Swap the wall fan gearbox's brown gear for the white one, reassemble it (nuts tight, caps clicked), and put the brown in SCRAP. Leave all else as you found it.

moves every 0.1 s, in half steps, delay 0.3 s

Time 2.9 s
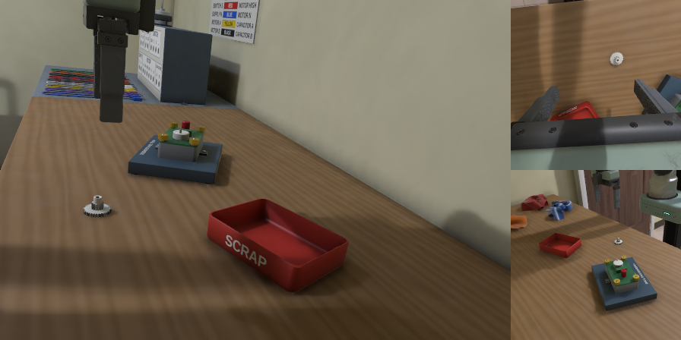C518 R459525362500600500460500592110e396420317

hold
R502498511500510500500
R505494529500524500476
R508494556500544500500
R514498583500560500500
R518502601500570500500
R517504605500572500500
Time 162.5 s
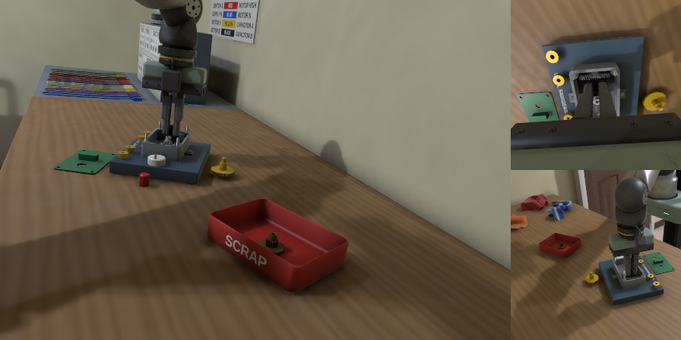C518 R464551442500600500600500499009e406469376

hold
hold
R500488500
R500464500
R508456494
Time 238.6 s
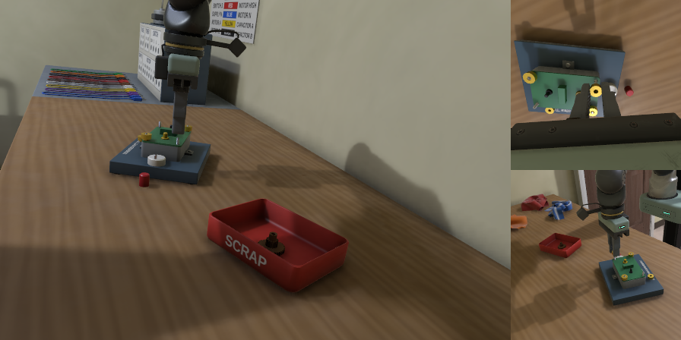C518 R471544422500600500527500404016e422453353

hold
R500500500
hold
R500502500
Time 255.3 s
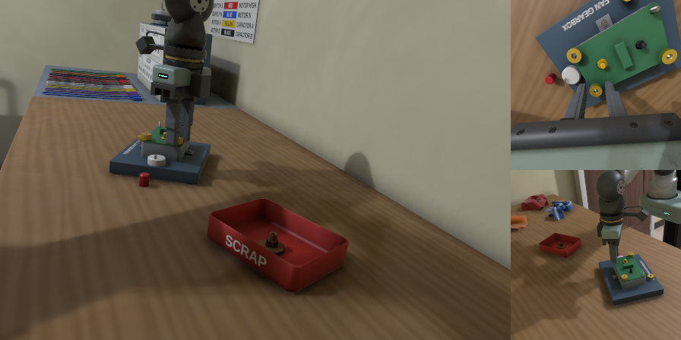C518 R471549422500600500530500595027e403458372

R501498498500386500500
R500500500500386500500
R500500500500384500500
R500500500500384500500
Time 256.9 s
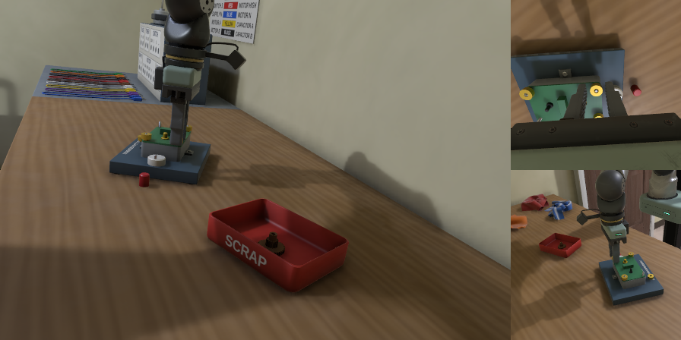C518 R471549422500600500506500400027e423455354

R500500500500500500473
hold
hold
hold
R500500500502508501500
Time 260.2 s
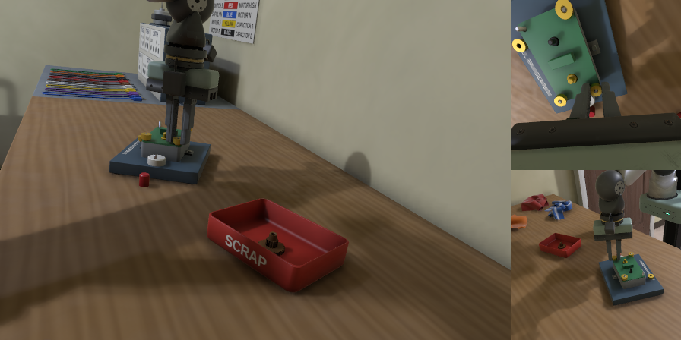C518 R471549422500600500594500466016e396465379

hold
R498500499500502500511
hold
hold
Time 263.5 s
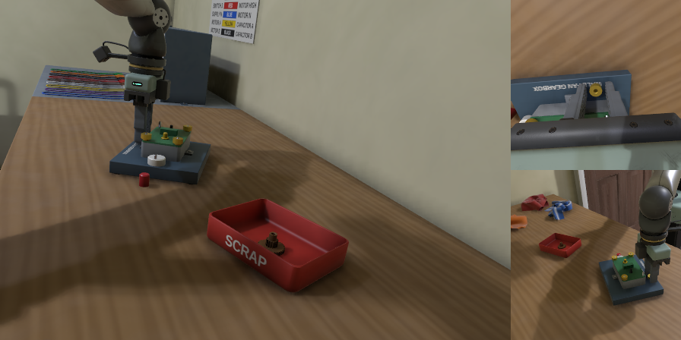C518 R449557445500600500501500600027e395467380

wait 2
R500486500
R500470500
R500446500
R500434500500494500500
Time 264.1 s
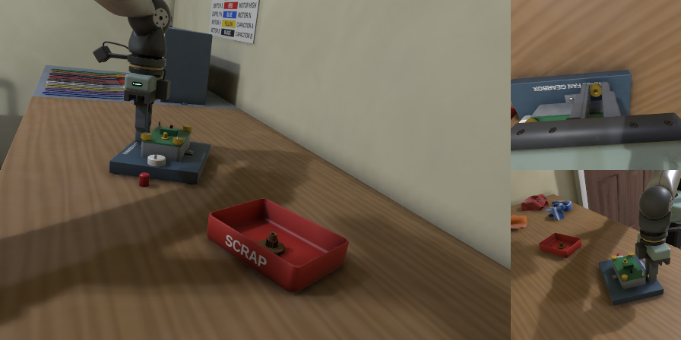C518 R449557445500600500501500600016e395467380

R502454501500460500500
R504484501500422500500
R508498503500400500500
R509498503500390500500e520502492
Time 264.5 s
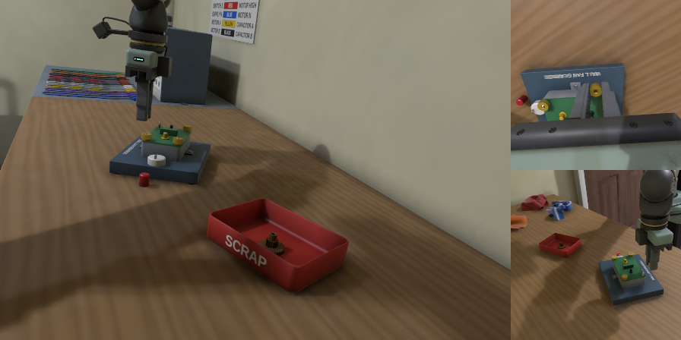C518 R449545445500600500495500600016e394462378

R511498504500386500500
R509498505500386500500
R509498503500386500500
R509500503500386500500
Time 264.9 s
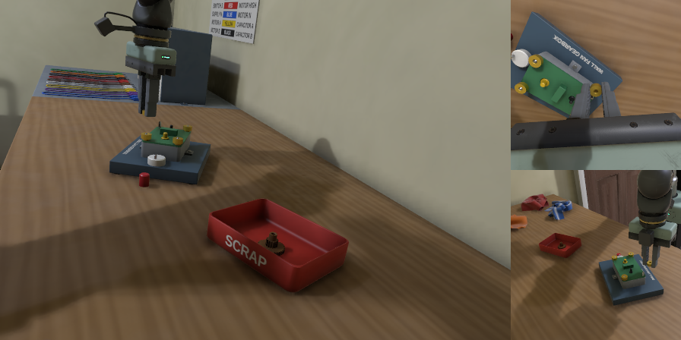C518 R451544445500600500425500567016e398461376

R509500503500386500500
R511500506500386500500
R511502506500384500500
R509502503500384500500
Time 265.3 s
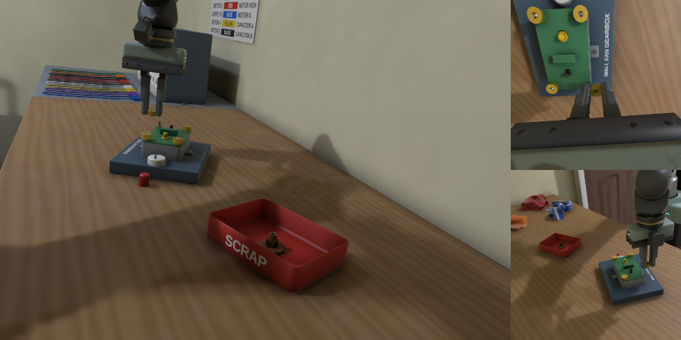C518 R453544446500600500401500484016e404462373

R509502503500386500500e516510495
R509502503500386500500e516512497
R508504503500386500500e519510494
R506502502502386501500e517506493
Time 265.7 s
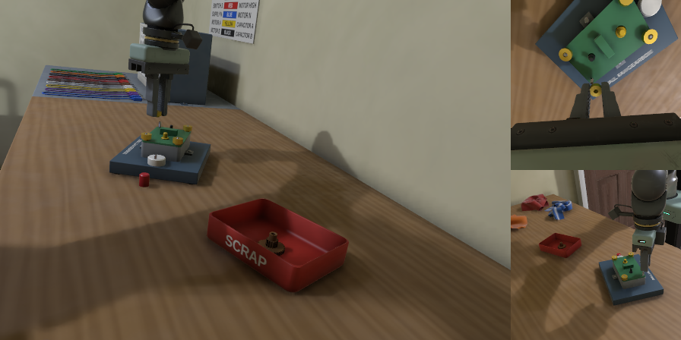C518 R455544447500600500451500413016e410465372

R501502503502394501500
R499502502500408500500
R500502500500446500500
R500500500500482500500
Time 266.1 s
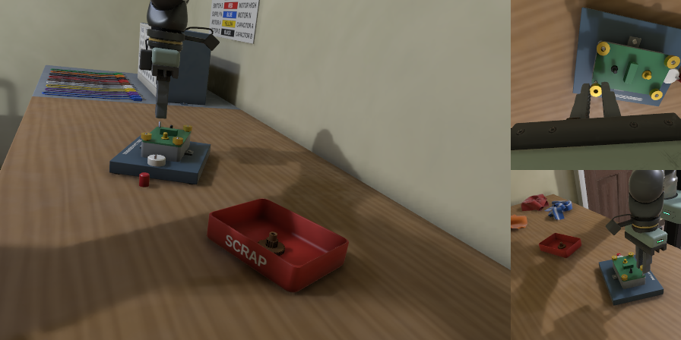C518 R457544448500600500535500406016e414467370

hold
hold
hold
R500502500
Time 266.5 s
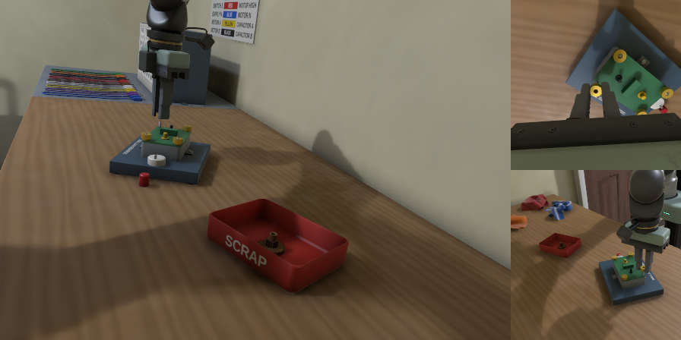C518 R457545448500600500565500424016e416467370

R500506500
R500510500
R500510500
R500510500
R501510498
R500512500
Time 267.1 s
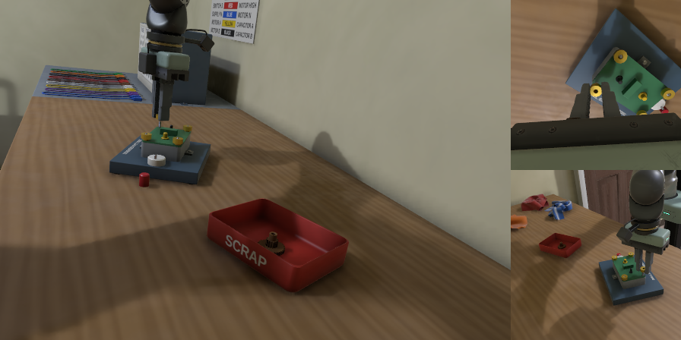C518 R457546448500600500565500424016e416468370

R500510500
hold
hold
hold
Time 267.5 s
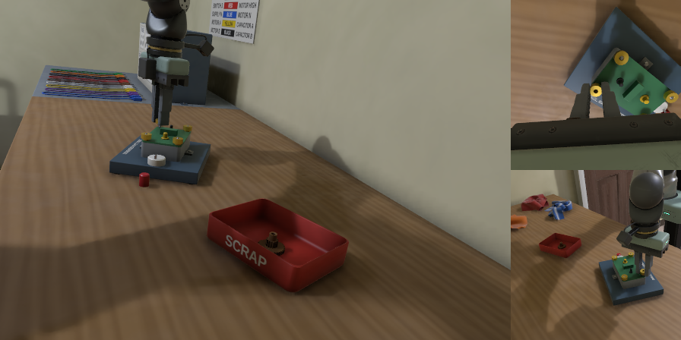C518 R457548448500600500565500424016e416469370

hold
R500502500500550500500
R500502500500600500500
R500502500500614500500
R500502500500616500500
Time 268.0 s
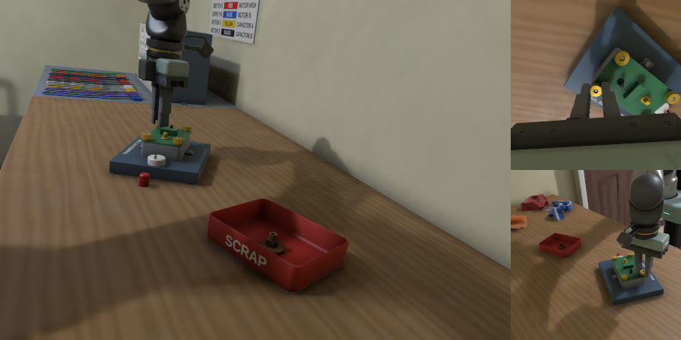C518 R457549448500600500560500420016e416469370

R500502500500616500500
R500502500500616500500
R500502500500614500500
R500502500500614500500
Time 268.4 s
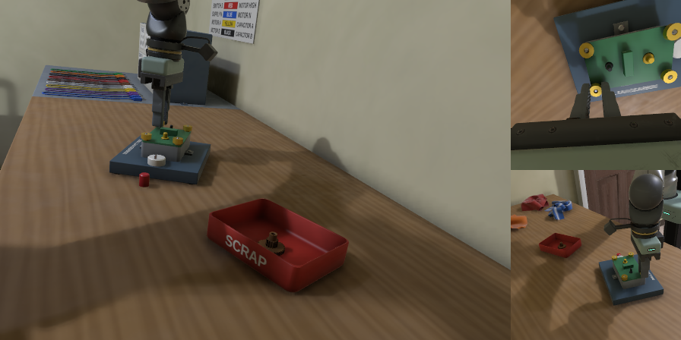C518 R457549448500600500476500403016e413468372

R500502500500616500500
R500502500500616500500
R500502500500616500500
R500502500500616500500e478506516
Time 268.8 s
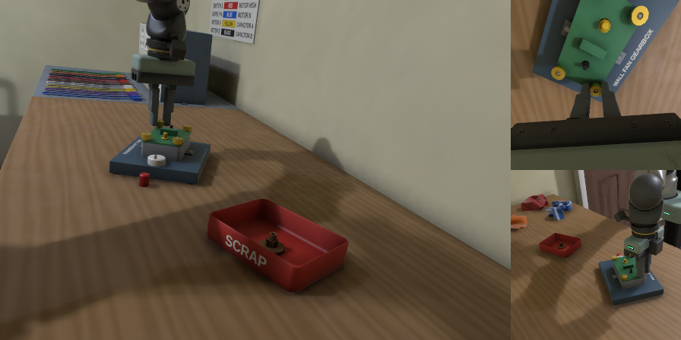C518 R457549448500600500409500458016e410468374

R500502500500616500500
R500502500500616500500
R500502500500614500500
R500502500500614500500
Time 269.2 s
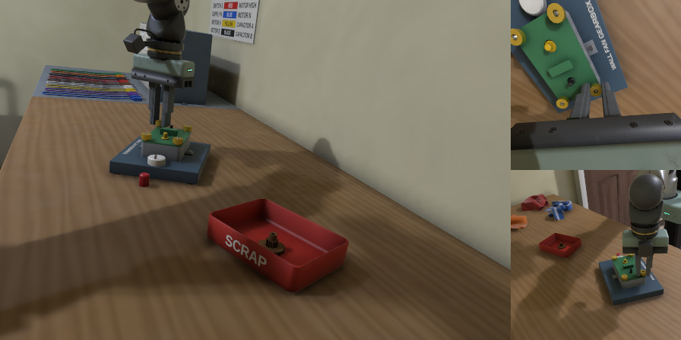C518 R457549448500600500410500545016e405468376

R500502500500616500500
R500502500500616500500
R500500500500616500500
R500500500500616500500
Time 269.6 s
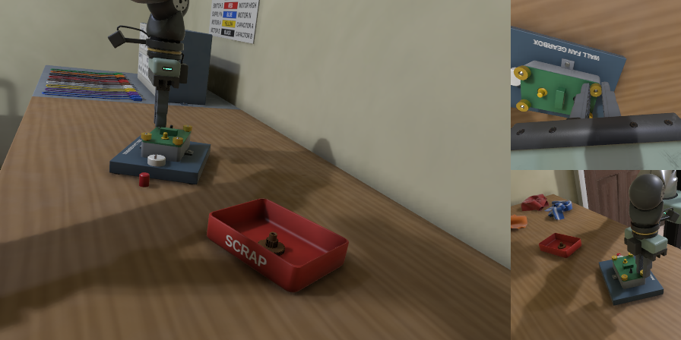C518 R457549448500600500479500598016e402470379

R500500500500616500500
R500500500500614500500e485514514
R500500500500614500500
R500500500500608500511
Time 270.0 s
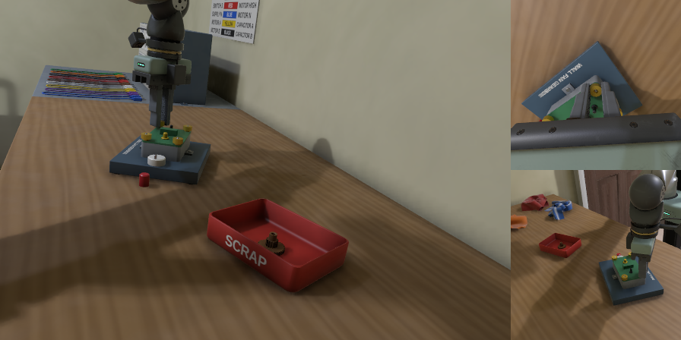C518 R457549448500600500563500577016e399471381

R500500500500566500500
R500500500500522500500
hold
R500500500500492500500
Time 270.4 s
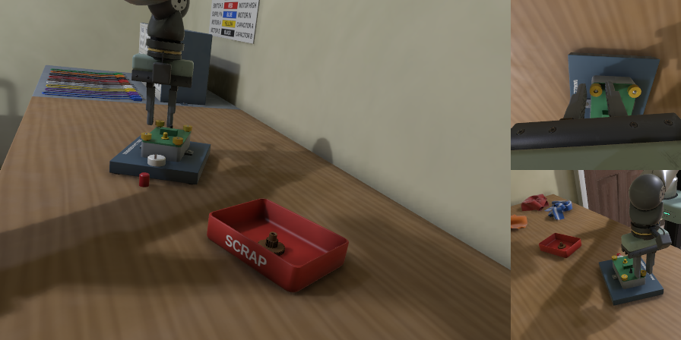C518 R457549448500600500600500507027e396474383

R500500500500450500500
R500500500500406500500
R500500500500386500500
R500502500500384500500
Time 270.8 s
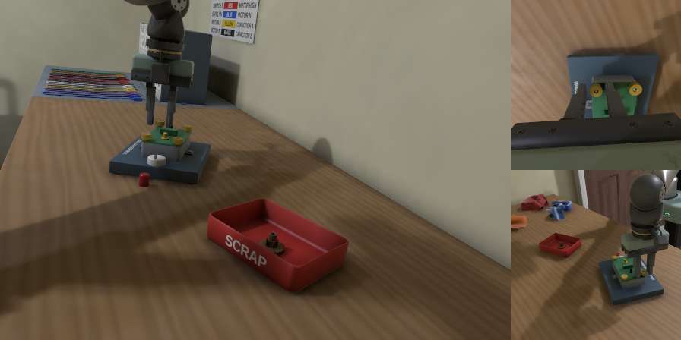C518 R457549448500600500599500511027e396474383

R500500500500386500500e511492493
R500498500500384500500
R500500500500384500500
R503502499500384500500
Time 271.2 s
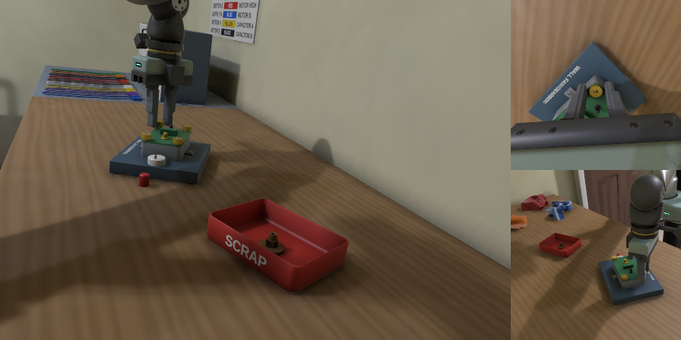C518 R457549448500600500557500582027e399472381

R500500500500384500500
R500498500500386500500
R500500500500386500500e510498495
R500500500500384500500
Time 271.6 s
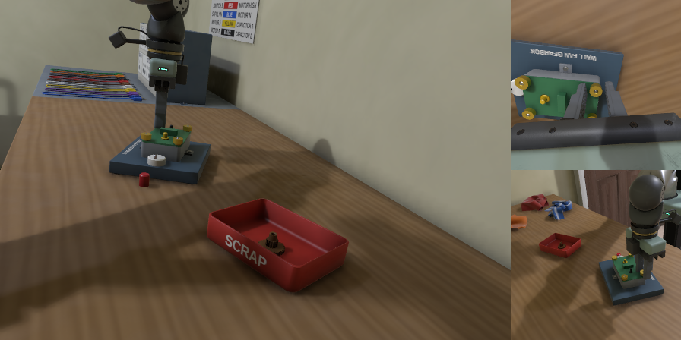C518 R457549448500600500470500595027e402470379

R500500500498384499500
R500500500498384499500
R497502501500384500500
R500500500500386500500
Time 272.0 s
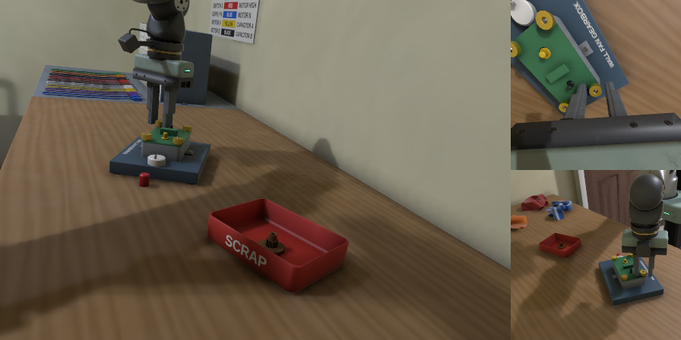C518 R457549448500600500407500537027e405469377

R501500498500386500500
R500500500500384500500
R500498500500384500500
R500500500500384500500
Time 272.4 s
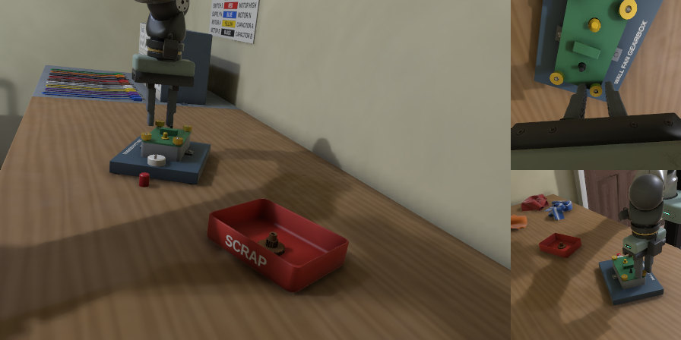C518 R457549448500600500408500460027e409468375

R500500500500386500500
R500500500500394500500
R500500500500434500500e504502499
R500500500500478500500
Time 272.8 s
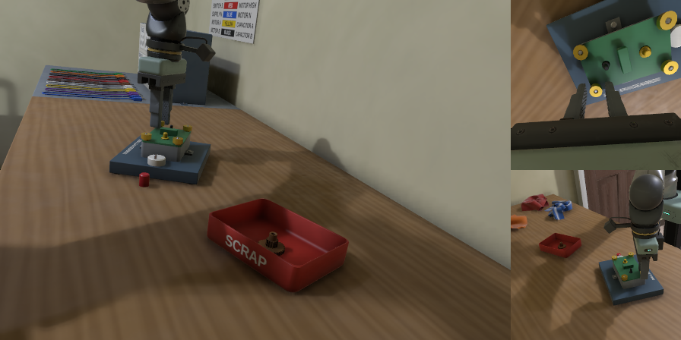C518 R457549448500600500474500403027e413468372

hold
hold
R500500500500502500473
R500500500
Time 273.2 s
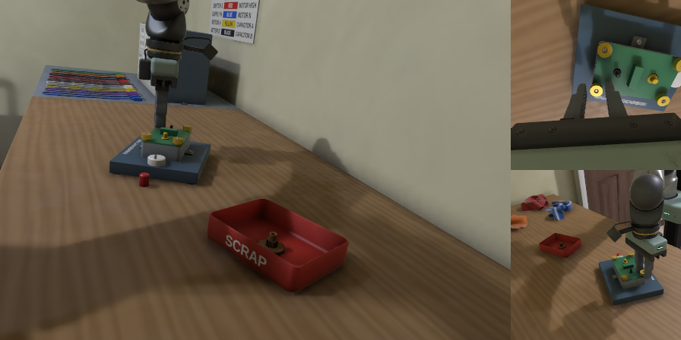C518 R457549448500600500526500403027e414468371

hold
hold
R500500500500508500500
R500500500500548500500
R500500500500594500500
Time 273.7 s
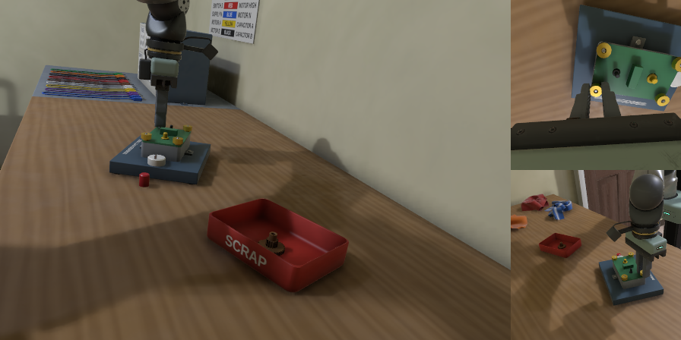C518 R457549448500600500525500403016e414468371

R500500500500612500500
R500500500500614500500
R500500500500616500500
R500500500500616500500
